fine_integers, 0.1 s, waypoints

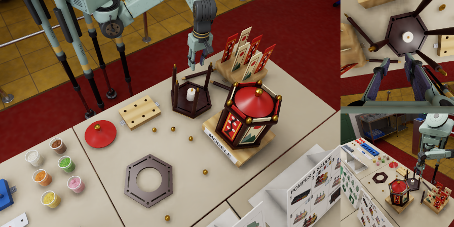R 704 28 187, 1 0 -100, -52 -85 0, 38. Base. Camera 1018 -648 902, -30 46 -84, 82 57 2
70398,2793,18668,-30245,8464,-200,3798,0,0,0

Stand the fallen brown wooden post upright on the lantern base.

70020,4453,18003,-31037,4683,-196,3799,-2,0,0
